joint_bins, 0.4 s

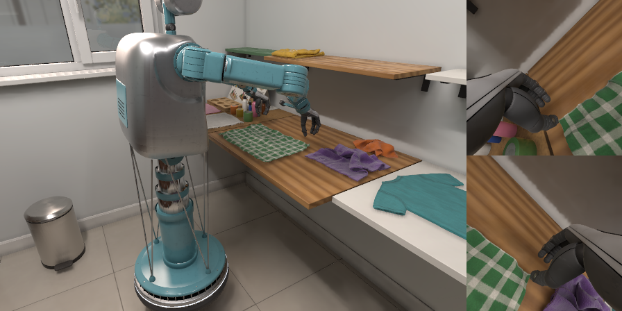R joints 86 31 -104 80 44 -49 71, 624 -173 857, 4 0 -100, 100 2 4, 28, tips 15 25 124, 21 68 125, 4 68 125. L joints 72 36 -83 82 38 -56 60, 620 201 858, 4 0 -100, -100 0 -4, 28, tips 15 -25 124, 21 -69 126, 4 -69 126. Torso joints 313. Base. Camera -309 -1120 1328, 44 80 -41, 87 -49 -2

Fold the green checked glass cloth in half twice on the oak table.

118 122 122 115 127 140 128 73 128 128 128 128 128 128 128 128 128 120 122 121 117 125 138 132 75 128 128 128 128 128 128 128 128 128 129 128 128 128
